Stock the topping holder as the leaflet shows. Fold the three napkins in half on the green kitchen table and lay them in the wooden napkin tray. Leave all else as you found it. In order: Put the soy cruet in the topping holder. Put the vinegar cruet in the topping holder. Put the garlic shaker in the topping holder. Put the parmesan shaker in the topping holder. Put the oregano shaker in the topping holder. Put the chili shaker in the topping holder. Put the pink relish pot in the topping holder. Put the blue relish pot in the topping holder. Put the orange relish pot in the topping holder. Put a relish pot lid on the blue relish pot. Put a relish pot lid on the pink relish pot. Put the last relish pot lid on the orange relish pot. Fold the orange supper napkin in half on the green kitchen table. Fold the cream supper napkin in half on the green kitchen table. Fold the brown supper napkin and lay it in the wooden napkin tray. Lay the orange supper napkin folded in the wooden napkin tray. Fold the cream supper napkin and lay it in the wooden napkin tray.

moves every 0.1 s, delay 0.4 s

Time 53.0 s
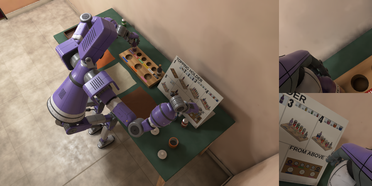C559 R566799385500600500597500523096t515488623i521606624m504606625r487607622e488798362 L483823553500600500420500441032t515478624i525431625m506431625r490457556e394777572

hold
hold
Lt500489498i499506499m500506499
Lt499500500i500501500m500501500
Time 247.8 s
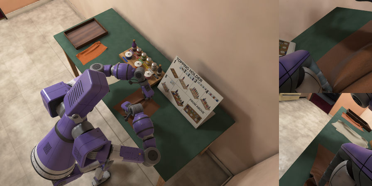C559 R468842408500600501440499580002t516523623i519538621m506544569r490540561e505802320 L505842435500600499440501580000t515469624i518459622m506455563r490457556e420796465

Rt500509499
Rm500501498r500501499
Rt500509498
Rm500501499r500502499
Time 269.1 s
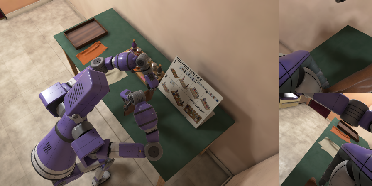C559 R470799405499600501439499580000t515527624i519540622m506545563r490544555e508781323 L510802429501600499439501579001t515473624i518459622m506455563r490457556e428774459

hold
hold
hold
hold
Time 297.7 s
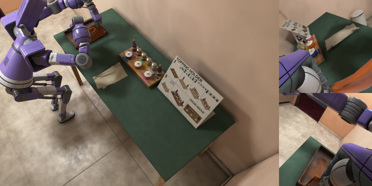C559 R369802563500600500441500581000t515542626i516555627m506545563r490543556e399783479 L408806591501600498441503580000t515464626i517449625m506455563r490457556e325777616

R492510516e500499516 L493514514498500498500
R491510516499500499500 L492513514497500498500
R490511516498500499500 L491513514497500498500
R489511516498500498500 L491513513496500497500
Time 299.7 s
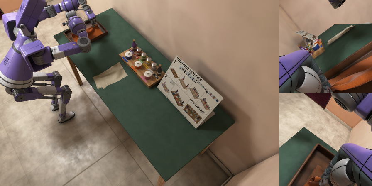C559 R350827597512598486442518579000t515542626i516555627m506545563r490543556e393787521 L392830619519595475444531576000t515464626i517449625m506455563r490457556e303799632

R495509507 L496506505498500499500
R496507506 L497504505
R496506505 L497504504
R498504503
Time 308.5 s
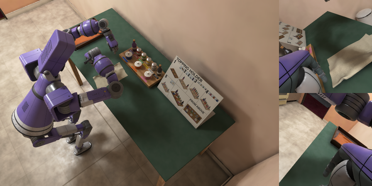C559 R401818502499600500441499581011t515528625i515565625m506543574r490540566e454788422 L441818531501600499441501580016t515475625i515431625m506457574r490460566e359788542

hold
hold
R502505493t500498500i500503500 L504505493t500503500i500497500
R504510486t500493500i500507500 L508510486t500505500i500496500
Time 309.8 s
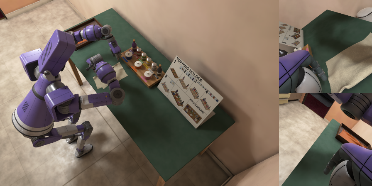C559 R403826493499600501441499581021t515522625i515572625m506543574r490540566e456793413 L446826522501600499440501580022t515479624i515428625m506456574r490460566e362792540

R501511495 L502511496
R501507497499500499500 L501507498499500499500
hold
R500500500
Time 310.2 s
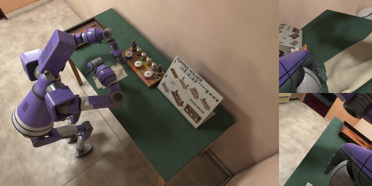C559 R404831489501600499441501581021t515522625i515572625m506543574r490540566e456796408 L448831518502600497441504580022t515479624i515428625m506456574r490460566e363796538

hold
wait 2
R498507502 L501507500t500504500i499496500
R497514504 L501514500
R497516505 L501516499t500503500i500497500
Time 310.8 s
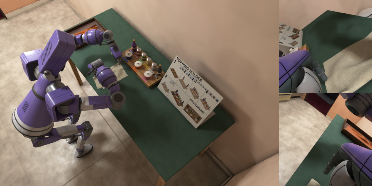C559 R405833488502600498441502581021t515522625i515572625m506543574r490540566e456797408 L448833517503600496441505580022t515479624i515428625m506456574r490460566e363797538

R497513503 L501513499e500501500
R498510501 L500510499e500501500
R500508500500500501500 L500507501
R500506500 L500506500
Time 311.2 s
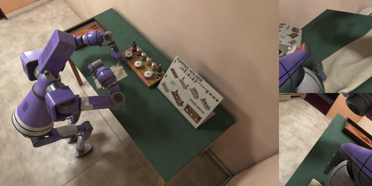C559 R404837489502600498441502581021t515522625i515572625m506543574r490540566e456798408 L449837517503600496441505580027t515482624i515424625m506456574r490460566e363798538

R500505500 L500505500
R500503500 L500504500
R501502500
R501502500 L500502500
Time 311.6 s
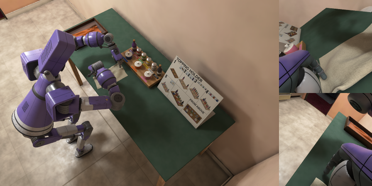C559 R403841490501600498441502581021t515522625i515572625m506543574r490540566e455801409 L449841517503600496441505580028t515482624i515424625m506456574r490460566e363800537

hold
R501502499
hold
R502502498500500500500
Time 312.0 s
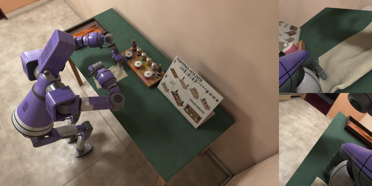C559 R403842490501600498441502581021t515522625i515571625m506543574r490540566e455802408 L449842517503600496441505580028t515483624i515424625m506456574r490460566e363800537

R503502497
R504502496
R504502495
R504502494e502496494 Lt501501500
R504502494
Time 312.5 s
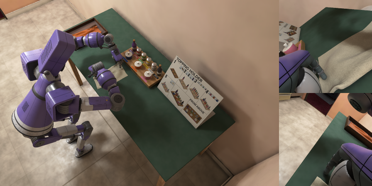C559 R404842489500600499441501580021t515522625i515573626m506543574r490540566e455802407 L449842517503600496441505580027t515482624i515424625m506456574r490460566e363800537

R504502494t499499500i500497500
R505502494
R504502495 L500502500
Rt500499499i501495499
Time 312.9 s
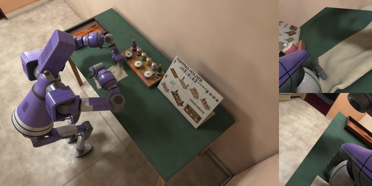C559 R405842488501600499441501581021t515522625i515574626m506543574r490540566e456801405 L449842517503600496441505580028t515482624i515424625m506456574r490460566e363800537

hold
Ri501495499
Rt500501501i500496500 Lt501498500i500503500
R500501500498500498500t501503501i500495500 L500502500498500499500t500495500i500505500
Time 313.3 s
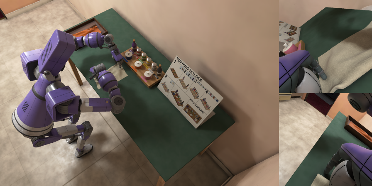C559 R406842486500600499441501581022t514522624i514574626m506543574r490540566e456801403 L449842517503600496441505580028t515483624i515424625m506456574r490460566e363800537

R500500500496500497500 L500503501497500498500
Rt500505500i500494500 Li500505500
R501501500498500499500t500505500i500494500 Lt500495500i500505500
Ri500494500 Li500505500
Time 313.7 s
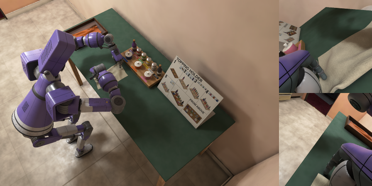C559 R406842486500600499441501581020t514522624i515572625m506543574r490540566e456801403 L449842517503600496441505580027t515483624i515425625m506456574r490460566e363800537

Rt500504500i501493500 L500504499t500495500i500505500
Rt500504500i501492500 Lt500494500i500505500
Rt500504500i501491499 Lt500494500i500505500
Rt500504500i501490499 Lt500493500i500505500
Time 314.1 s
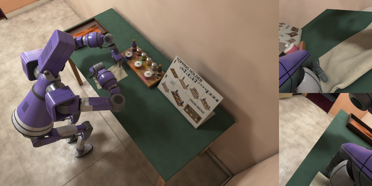C559 R406842486503600496441505580013t515528624i515568626m506543574r490540566e456800405 L449842517505600494441507580023t515481625i515431625m506456574r490460566e362801537

Rt500504500i501492499 Lt500492499i500505500
Rt500504500i501493500 Lt500491499i501505500
Rt500505500i501493499 Lt500491499i501506500
Rt500505500i501493499 Lt500491499i501506500
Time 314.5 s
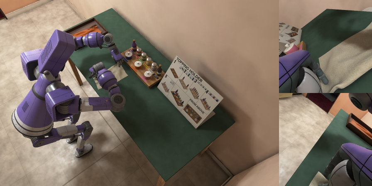C559 R406842486503600496441505580005t515532624i516561626m506543574r490540566e456800405 L449842518504600495441507580019t515481625i516437626m506456574r490460566e362801537

Rt500505500i501493498 L501505498i500506500
Rt500506500 Lt500491499i501506499
Rt500507499 Lt500490499i501506498
Rt500506498 Li501505498
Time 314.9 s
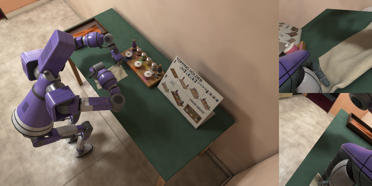C559 R406842486503600495441506580000t515537625i517553626m506543574r490540566e456800405 L449842518504600495441507580015t515480625i516444626m506456574r490460566e362801537

Rt501511496i502490497m500500498r500500498 Lt500489499i500502500
Rt501513495i502487495m500500497r500500497 Lt500489499
Rm500500497 Lt500489499
Rm500500497r500500497 Lt500488499i500501500
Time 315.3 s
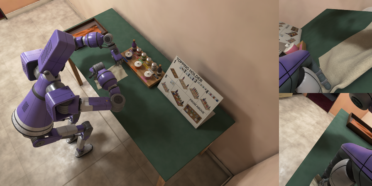C559 R406842486503600495441506580000t515539626i516553626m506543574r490540566e456800405 L449842518504600495441507580009t515477625i517452624m506456574r490460566e362801537

Rm500500497r500500497 Lt500487499
Rm500500497 Lt500487499
Rm500500497r500500497 Lt500487498
Rm500500497 Lt500485498
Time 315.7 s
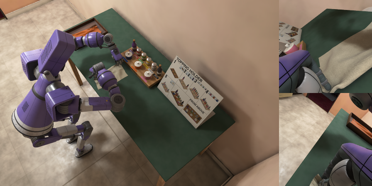C559 R406842486503600495441506580000t515538625i516552626m506543571r490540562e456800405 L449842518504600495441507580005t515474626i517452624m506456574r490460566e362801537

Rm500500497r500501497 Lt500487498
Rm500500497 Lt500489498i499495501
L501504498500501501500t500496498i498489501
Rm500501498r500501499 L501502498502501502500t501502497i498482499
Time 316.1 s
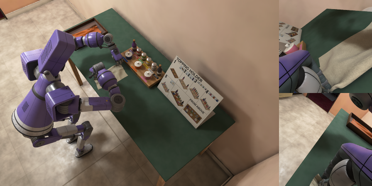C559 R406842486503600495441506580000t515538625i516553626m506543567r490540559e456800405 L449842518504600495441507580000t515468626i517453624m506456574r490460566e362801537

L501500498503500502500t501511497i498478498
Rm500501499r500501499 L501498499503500502500t501517497i499483500
Rr500501499 L501498499503500502500t500513500i500491501
L501499499503500502500t500506501i500498501
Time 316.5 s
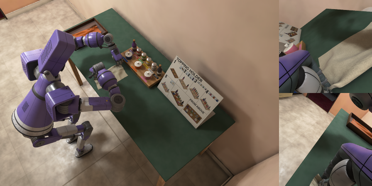C559 R406842486503600495441506580000t515538625i516552626m507543564r490541557e456800405 L449842517503600495441506581000t514464626i516446626m506456574r490460566e363801537

L500499500502500502500
L500499500
hold
hold
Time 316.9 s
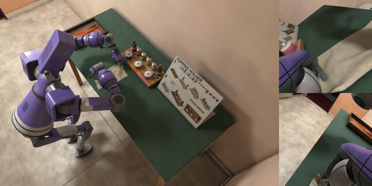C559 R407842486503600495441506580000t515538625i516553626m506545563r490543556e456800405 L449841517500600500441500581024t515480624i515427625m506456574r490460566e365799537

hold
L499501501
L499502502
L499502502
L499502502
L498502502
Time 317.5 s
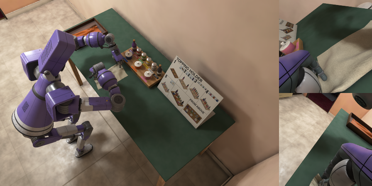C559 R406842486503600495441506580000t515538625i516553626m506545563r490543555e456800405 L449841517499600501441498581023t515480624i515427625m506456574r490460566e365798536

L498502502
hold
hold
hold
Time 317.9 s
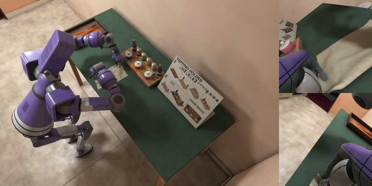C559 R407842486503600495441506580000t515538625i516553626m506545563r490543555e456800405 L448842518499600501441498581023t515480624i515427625m506456574r490460566e365799537

Lt500496500i500505500
hold
Lt499496500i500505500
Lt499497500i500506500
Lt500497500i500506500
Lt500497501i500506500
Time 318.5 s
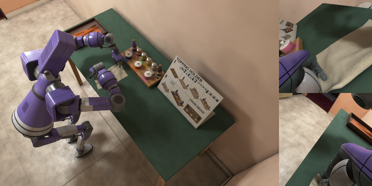C559 R406842486503600495441506580000t515538625i516553626m506545563r490543555e456800405 L448842518499600501441499581022t515479624i515427625m506456574r490460566e364799537

Lt500497500i500507499
Lt500496500i501507500
Lt500495500i501507500
Li501506500
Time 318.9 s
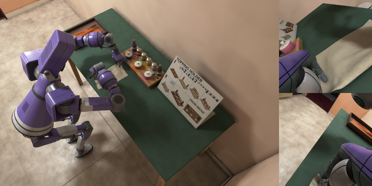C559 R406842486503600495441506580000t515538625i516553626m506545563r490543555e456800405 L448842518499600501441499581015t515474624i515432626m506456574r490460566e364799537

Lt500496500i501508499
Lt500495500i501508499
Lt500495500i501507500
Lt500495500i501506500
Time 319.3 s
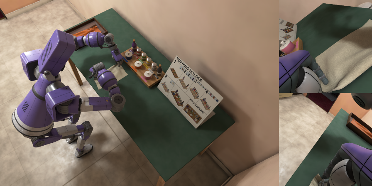C559 R406842486503600495441506580000t515538625i516553626m506545563r490543555e456800405 L448842518499600501441499581008t515470624i515437626m506456574r490460566e364799537

Lt500495500i501507499
Lt500494500i501507498
Lt500494500i501506498
Lt500495499i500503499
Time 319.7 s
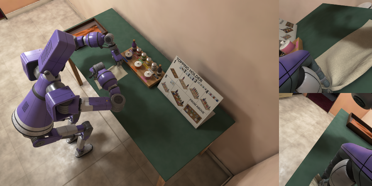C559 R406842486503600495441506580000t515538625i516553626m506545563r490543555e456800405 L448842518499600501441499581000t515464625i516445627m506456574r490460566e364799537

Lt500490497i501508498m500500499r500500499
Lt501486495i502513495m500500497r500500497
hold
Lm500500497r500500497
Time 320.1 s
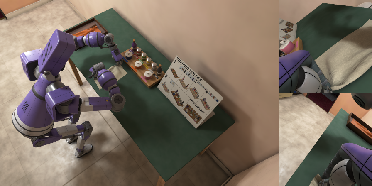C559 R406842486503600495441506580000t515538625i516553626m506545563r490543555e456800405 L448842518499600501441498581000t515462626i517448626m506456574r490460566e364799537

Lm500500497r500500497
Lm500500497
Lm500500497r500500497
Lm500500497
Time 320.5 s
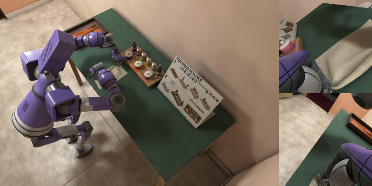C559 R406842486503600495441506580000t515538625i516553626m506545563r490543555e456800405 L448842518499600501441498581000t515460625i516448626m506456572r490459563e364799537

Lm500500497r500499497
Lm500500497
Lm500500497r500499498
Lm500499498r500499498
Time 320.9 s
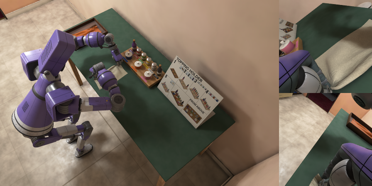C559 R406842486503600495441506580000t515538625i516553626m506545563r490543555e456800405 L448842518499600501441498581000t515461625i516448626m506456568r490459560e364799537

Lr500499499
Lm500499499r500499499
hold
hold
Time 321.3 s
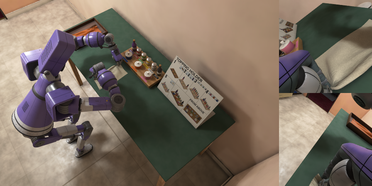C559 R406842486503600495441506580000t515538625i516553626m506545563r490543555e456800405 L448842518499600501441498581000t515461625i516448626m506456564r490458557e364799537

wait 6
R500498500501500500500 L500499500499499499500
R500495499 L501496499
R501493499501500501500 L501493499499500499500
R501491498501500501500 L502490498499500499500
R501489498502500501500 L502489498499500499500
R501488498 L502488497
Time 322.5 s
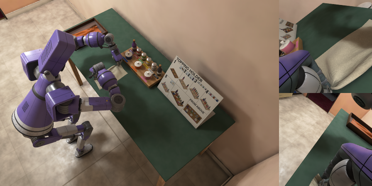C559 R406842486503600496441505580000t515538625i516553626m506545563r490543555e456800405 L448842518499600501441499580000t515460625i516448626m506455563r490457556e364799537

R503486497501500501500 L503486496
R504485496501500501500 L504485495
R504483494502500502500 L505483493
R505481493 L506480492
